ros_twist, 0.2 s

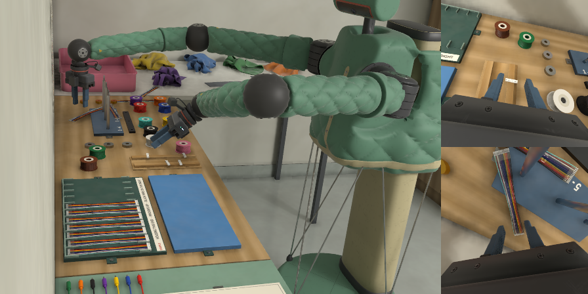R 999 -468 844, -1 0 -100, -71 70 1, 41. L 771 -37 847, 76 -6 -64, -9 -100 -1, 44. Base. Camera 1077 1688 1545, -28 -89 -37, -96 26 9

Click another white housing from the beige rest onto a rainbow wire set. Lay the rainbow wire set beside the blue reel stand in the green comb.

right_twist: {linear: {x: 0.000, y: 0.000, z: -0.039}, angular: {x: 0.00, y: 0.00, z: 0.00}}
right_gripper: {position: 0.041}
left_twist: {linear: {x: 0.000, y: 0.000, z: 0.000}, angular: {x: 0.00, y: 0.00, z: 0.00}}
left_gripper: {position: 0.044}
cmd_vel: {linear: {x: 0.000, y: 0.000}, angular: {z: 0.00}}
